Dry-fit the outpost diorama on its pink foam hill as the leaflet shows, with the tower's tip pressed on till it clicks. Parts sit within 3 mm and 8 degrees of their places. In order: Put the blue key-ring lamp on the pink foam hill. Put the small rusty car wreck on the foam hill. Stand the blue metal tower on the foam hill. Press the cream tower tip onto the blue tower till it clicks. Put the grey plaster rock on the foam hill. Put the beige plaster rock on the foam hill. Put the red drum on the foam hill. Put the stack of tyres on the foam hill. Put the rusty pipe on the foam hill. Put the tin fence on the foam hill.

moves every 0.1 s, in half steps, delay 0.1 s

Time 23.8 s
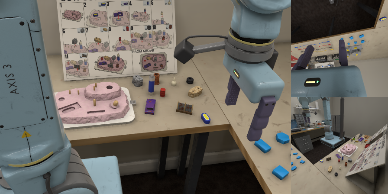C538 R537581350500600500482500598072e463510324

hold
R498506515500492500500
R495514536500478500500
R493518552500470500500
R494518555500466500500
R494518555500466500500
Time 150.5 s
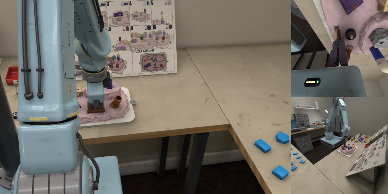C538 R468647427499600500482500598002e460527384

hold
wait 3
R501500502
R501502502
R500504500
R500506500
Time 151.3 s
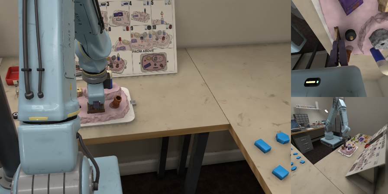C538 R468648427499600500482500598002e460527386

hold
R500502500
hold
hold
R500502500
hold
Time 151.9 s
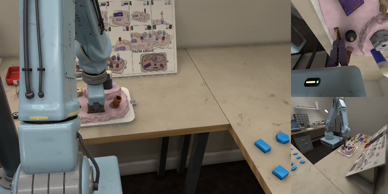C538 R468649427499600500482500598002e460528386

R500504500
R500504500
hold
hold
R500502500500500500514
R500502500500500500507
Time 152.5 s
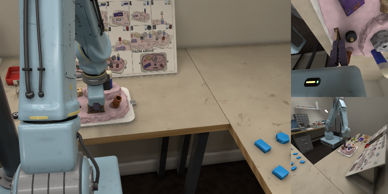C538 R468650427500600500482500598002e460528387

hold
hold
hold
R501498502
hold
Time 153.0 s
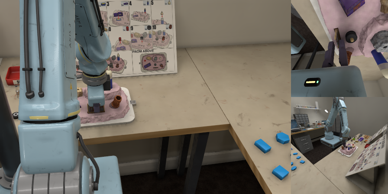C538 R468650427500600500482500598013e460528387

R499500502
R499500502
hold
hold
R500496500
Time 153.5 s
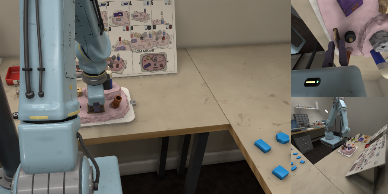C538 R467650428500600500482500598013e460528387

R501490502
R501488502
R500486500
R500478500
R500470500
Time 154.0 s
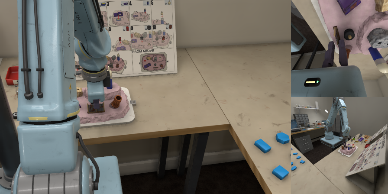C538 R467647428499600500482500598013e460527385

R500466500
R499462498500500500517
R490448494500500506500
R476436488498500515527
R461448479496500518500
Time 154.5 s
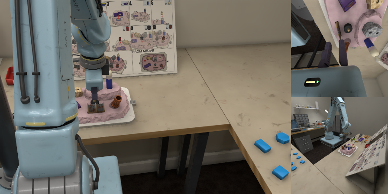C538 R466635427496600500482500598026e460522377

R452466475496500518500
R447474472496500518500
R447474472497500519500
R447474472497500519500
R452476475496500518500
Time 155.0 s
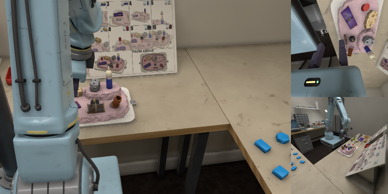C538 R453625420479598497482500598040e462517366

R472486487499500511500
R491496496
hold
hold
hold
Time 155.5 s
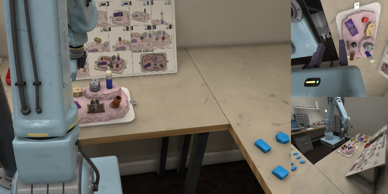C538 R448623417473596496482499598040e463515362

R500500500
hold
hold
hold
hold
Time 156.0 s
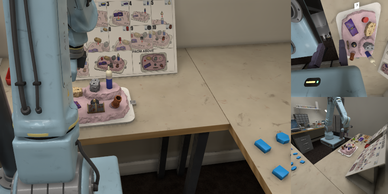C538 R448623417473596496482499598040e463515362

done
